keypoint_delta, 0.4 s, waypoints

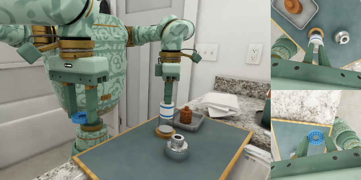R -112 151 331, 0 100 0, -91 0 41, 41. L 107 181 523, 0 100 0, -8 0 -100, 15. Base. Camera 323, 0 28 96, 100 -1 0

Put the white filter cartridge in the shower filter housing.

R500500500491500504509500496 L499514500502499515500499486 B500500500
